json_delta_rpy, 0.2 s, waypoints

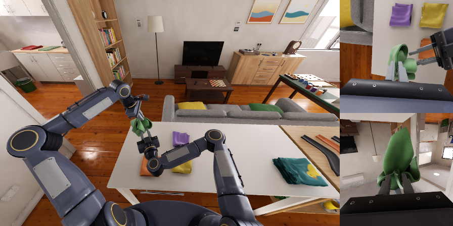R 480 180 1065, 90 43 0, -43 90 0, 27. L 526 196 1137, 21 -21 -96, -98 -3 -21, 7. Base. Camera 58 6 1595, 75 4 -66, 5 -100 0

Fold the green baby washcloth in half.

{"right": {"position": {"x": 3.2, "y": 0.2, "z": 0.1}}, "left": {"position": {"x": -0.1, "y": 0.2, "z": 0.1}, "rotation": {"roll": 0.0, "pitch": 0.1, "yaw": 0.0}, "grip": 0.07}}
